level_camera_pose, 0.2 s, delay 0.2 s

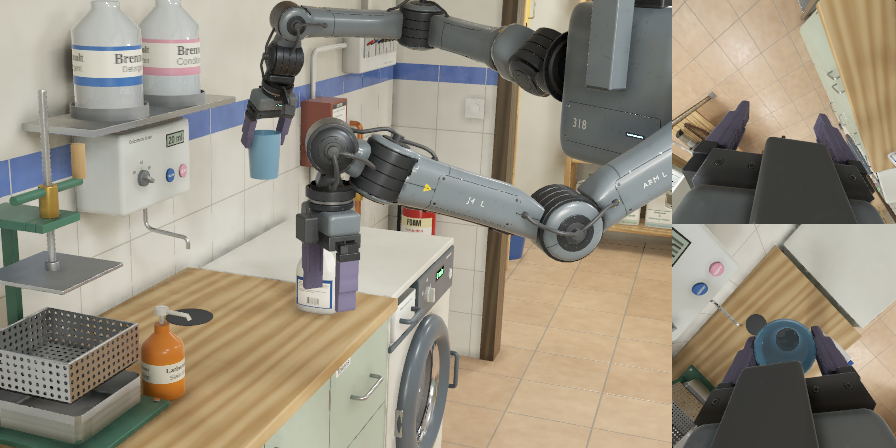R -156 366 2077, -24 90 36, 83 0 56, 75. L -1 437 1259, 0 100 0, -45 0 90, 94. Base. Camera 776, 1 26 97, 100 -2 0
R461592769476590536583500556075 L500609565500600500455500590094 B500500500

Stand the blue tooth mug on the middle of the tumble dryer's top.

R461591769476590536583500556065 B404418508
